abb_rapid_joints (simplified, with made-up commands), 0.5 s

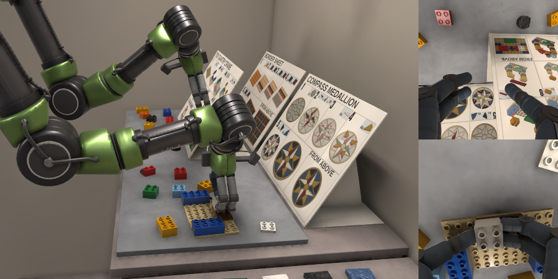R joints -8 16 86 36 -98 101, 557 -96 27, 0 -7 -100, 7 -100 7, 25, tips 0 -20 127, 12 22 129, -12 22 129. L joints -16 15 115 -55 -113 -103, 554 193 202, 28 10 -96, 7 99 12, 47, tips 0 33 145, 12 -31 147, -12 -32 147. Torso joints 646. Base. Camera 376 -915 495, 17 92 -34, 99 -17 3
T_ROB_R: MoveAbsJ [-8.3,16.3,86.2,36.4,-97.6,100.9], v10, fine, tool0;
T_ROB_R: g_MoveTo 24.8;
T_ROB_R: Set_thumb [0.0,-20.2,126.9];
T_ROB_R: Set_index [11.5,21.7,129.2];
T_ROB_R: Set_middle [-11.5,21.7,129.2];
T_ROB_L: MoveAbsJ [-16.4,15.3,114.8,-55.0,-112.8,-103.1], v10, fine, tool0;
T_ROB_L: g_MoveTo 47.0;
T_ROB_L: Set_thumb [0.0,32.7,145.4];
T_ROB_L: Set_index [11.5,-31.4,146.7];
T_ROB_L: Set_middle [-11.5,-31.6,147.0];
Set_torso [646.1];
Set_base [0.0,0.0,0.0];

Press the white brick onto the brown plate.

T_ROB_R: MoveAbsJ [-8.4,16.3,88.5,36.5,-99.3,102.7], v20, fine, tool0;
T_ROB_R: g_MoveTo 33.1;
T_ROB_R: Set_thumb [0.0,-25.1,127.4];
T_ROB_R: Set_index [11.5,26.0,129.7];
T_ROB_R: Set_middle [-11.5,26.5,129.8];
T_ROB_L: MoveAbsJ [-16.5,15.2,115.1,-55.0,-112.9,-103.1], v10, fine, tool0;
T_ROB_L: g_MoveTo 47.1;
T_ROB_L: Set_thumb [0.0,32.7,146.2];
T_ROB_L: Set_index [11.5,-31.8,146.8];
T_ROB_L: Set_middle [-11.5,-31.9,147.0];
Set_base [0.0,-0.1,0.0];
